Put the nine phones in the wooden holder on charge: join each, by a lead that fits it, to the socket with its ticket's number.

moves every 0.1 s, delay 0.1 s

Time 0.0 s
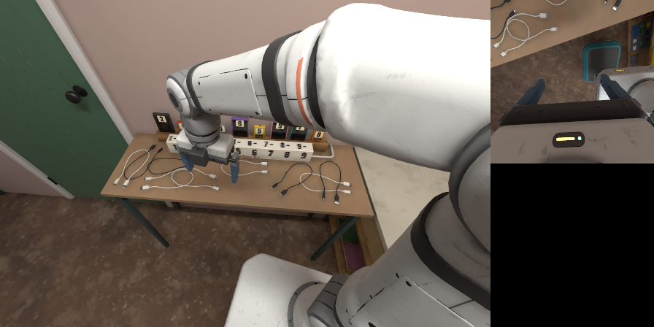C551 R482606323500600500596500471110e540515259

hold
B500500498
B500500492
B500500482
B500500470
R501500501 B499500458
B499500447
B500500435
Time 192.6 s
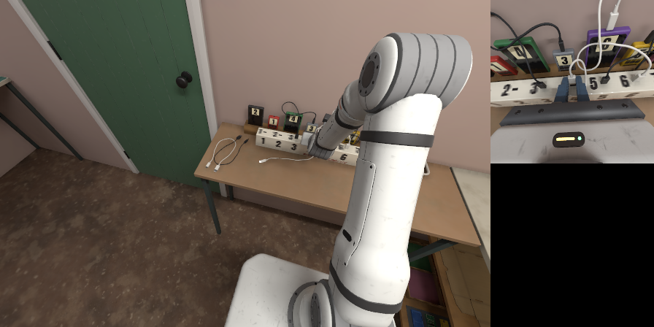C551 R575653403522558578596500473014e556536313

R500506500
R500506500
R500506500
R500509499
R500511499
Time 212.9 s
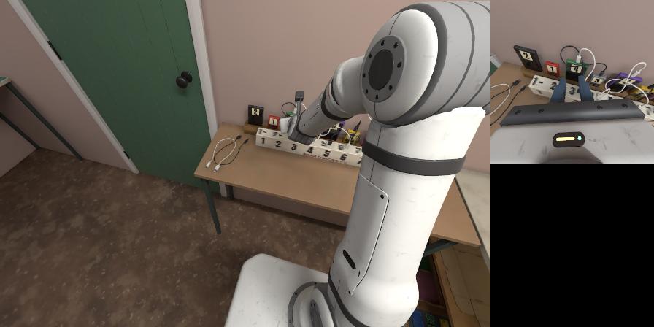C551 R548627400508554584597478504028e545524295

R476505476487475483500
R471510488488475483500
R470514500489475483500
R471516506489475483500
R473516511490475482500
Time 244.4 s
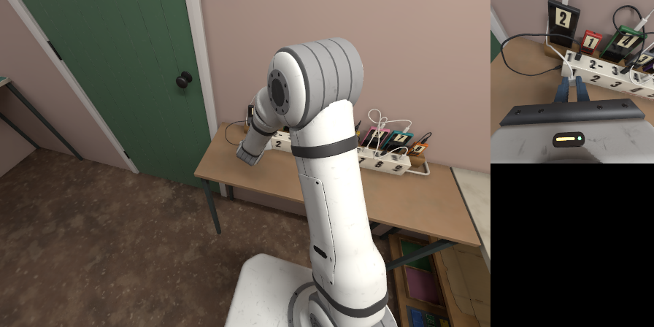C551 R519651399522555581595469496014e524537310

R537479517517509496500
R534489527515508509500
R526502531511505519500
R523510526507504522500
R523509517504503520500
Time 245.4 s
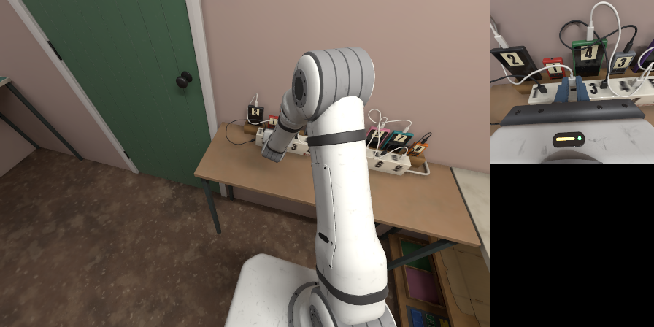C551 R542651413525540588596499473014e534543320

hold
hold
hold
hold
hold
R500503501
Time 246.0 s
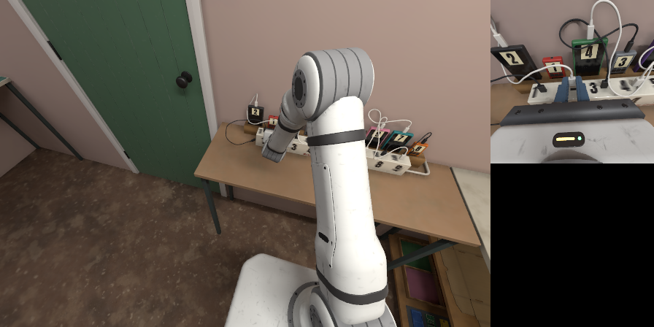C551 R542651413525540588596499473014e534544320

R500506501
R500507501
R500506500
R500505499
R500506500
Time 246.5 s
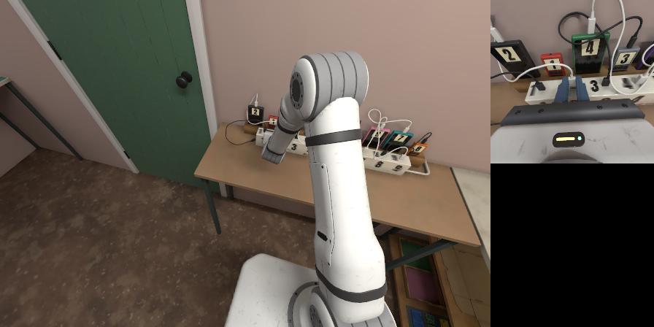C551 R542654413525540588596499473014e534546322

R500508500
R500509500
R500510500
R500509500499500501500
hold
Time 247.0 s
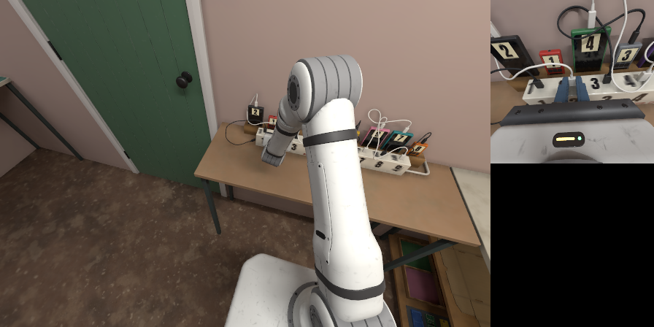C551 R542656414525539589596499473014e534548325

R500505500
R499501500
R499498500
R499497500
hold
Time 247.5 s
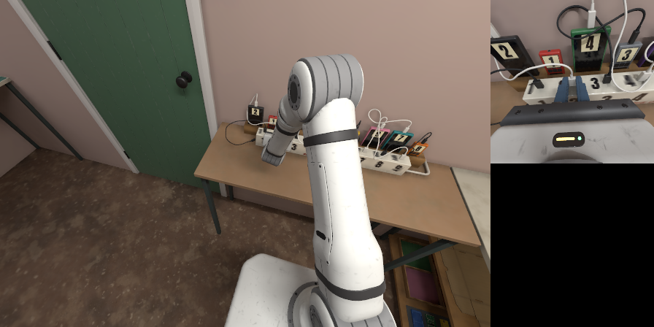C551 R541656413525540588596500473014e534547324

hold
R499497500501500500515
R499497500501500500510
hold
hold
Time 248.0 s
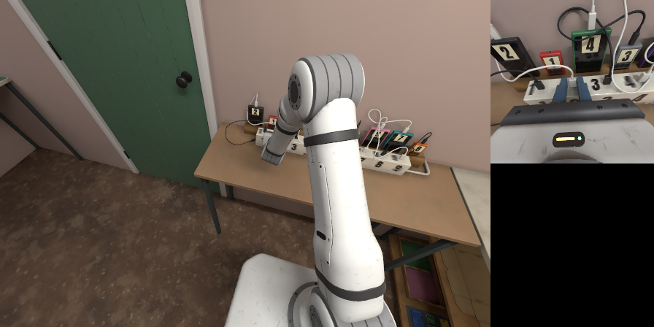C551 R541655414525540588596500473023e534547323

hold
hold
hold
hold
R496494488
R493488477499498499500
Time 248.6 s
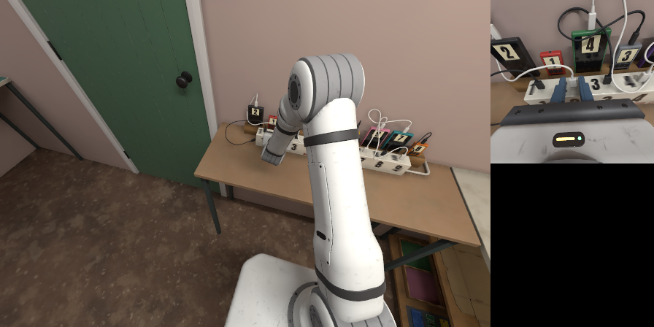C551 R541655413525540588596500473024e534547323

R491485470493490495500
R492488469486481490500
R493490471483476487500
R492491475483474485503
R490494479484473484500
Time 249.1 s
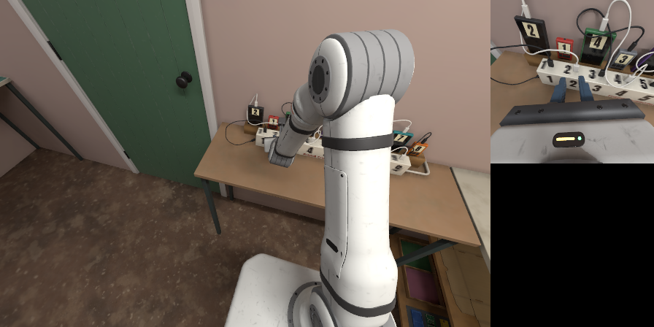C551 R537649399509554584599483501024e537535311

R487497483486472484500
R484499489488472483500
R483501494489473482495
R482504498489473482500
R483505501490473481500
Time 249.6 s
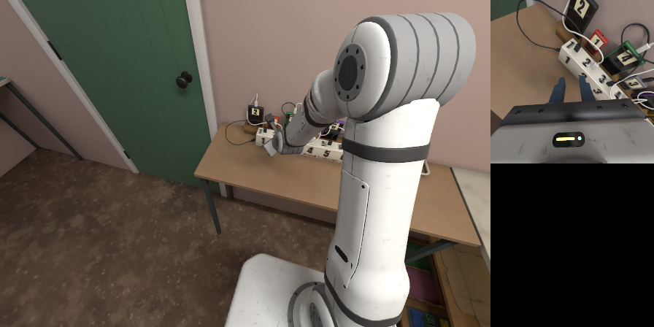C551 R530648392491572569576461552027e541528301

R484505503491474480505
R484505504492474480500
R484505505493474479500
R485505506493474479500
R486506507493475478500
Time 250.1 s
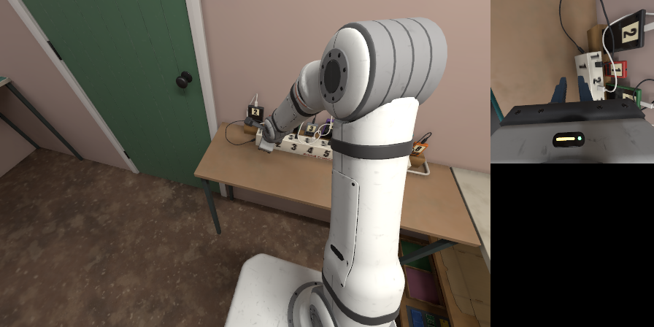C551 R521650395491585552526452584022e538530304

R486506506494475477500
R486506507494476477500
R486506508494477477500
R486506510495477476500
R486507510495477475500
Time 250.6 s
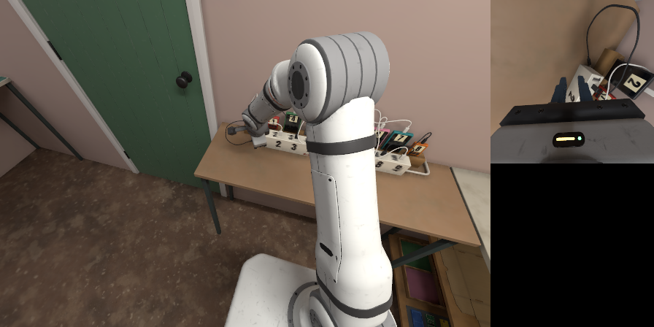C551 R514653399508591541469463588022e530535310

R487508511495478474500
R487509513496479474500
R487511515496480474500
R486514518497482476500
R489518525499489485500
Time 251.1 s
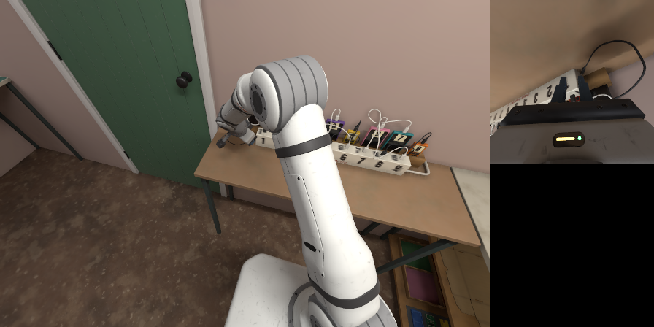C551 R506658406534585541427495569022e518546317

R493520530501497495500
R499516526502501500500
R501511517502502501500
R501504507
hold
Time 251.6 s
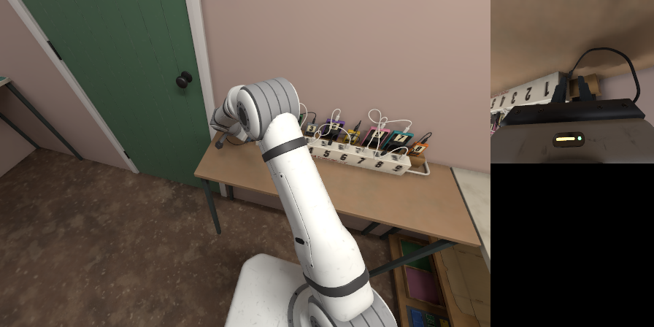C551 R504666417539581544425501566022e512559326

hold
R508510511
R515520520
R515522518
R507514509
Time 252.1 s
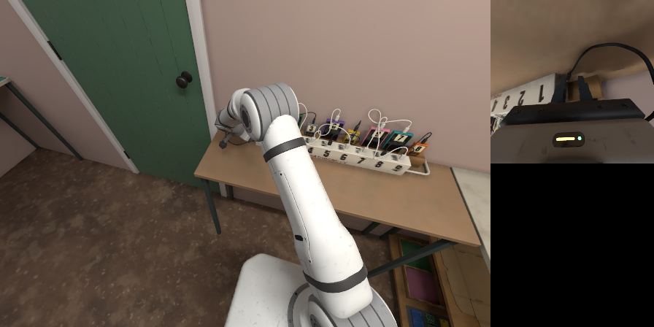C551 R508671423539581543425501566022e513563329

R504507504
R505504505
R505503504
R502502502
hold
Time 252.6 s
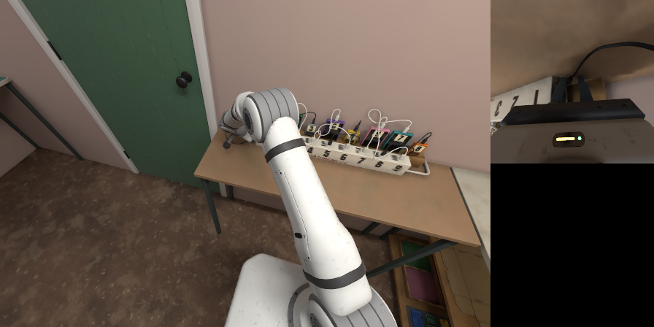C551 R510675425539581544425501566022e515568333

hold
hold
hold
hold
hold
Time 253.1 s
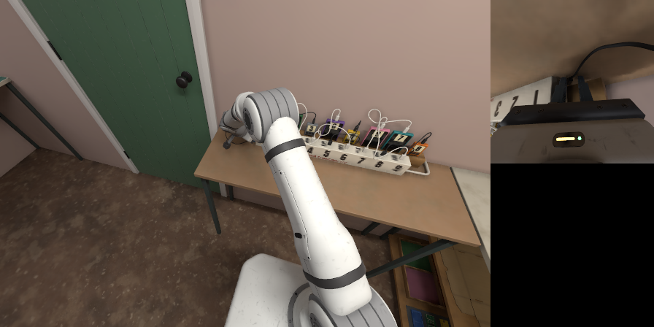C551 R510675425539581544425501566022e515568333

hold
R500501500500500500478
hold
hold
hold
hold
